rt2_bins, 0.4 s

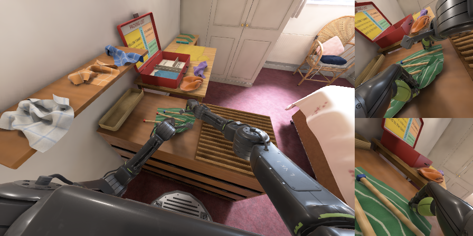R 689 68 706, 30 24 -93, 90 27 35, 0, tips 13 44 125, 21 50 125, 4 50 126, -13 47 121, -28 49 109. L 475 117 735, 12 -12 -99, -94 -33 -8, 0, tips 15 -37 125, 21 -51 126, 4 -50 125, -12 -47 122, -28 -49 109. Base. Head 12 50. Camera 97 17 1316, 63 13 -77, 21 -98 0

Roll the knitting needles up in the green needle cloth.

0 128 128 128 128 128 128 255 128 128 128 128 128 128 128 128 128 128 128 128 128 128 128 112 124 132 133 128 113 255 128 128 128 128 128 128 128 128 128 128 128 128 128 128 128 128 128 128 128 128
